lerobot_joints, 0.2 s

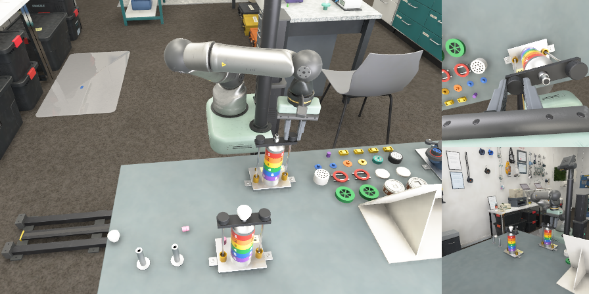R joints -49 58 102 101 -56 94 -105, -91 444 200, 0 0 -100, 98 -17 0, 25. Torso joints 438. Camera 188 1133 789, -7 -74 -66, -100 10 0
{"j1.pos": -49.1, "j2.pos": 57.5, "j3.pos": 101.7, "j4.pos": 101.2, "j5.pos": -55.9, "j6.pos": 93.8, "j7.pos": -105.2, "grip.pos": 23, "t1.pos": 438.5}

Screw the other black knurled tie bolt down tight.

{"j1.pos": -48.4, "j2.pos": 54.0, "j3.pos": 99.0, "j4.pos": 101.1, "j5.pos": -53.0, "j6.pos": 90.9, "j7.pos": -86.9, "grip.pos": 0, "t1.pos": 438.2}
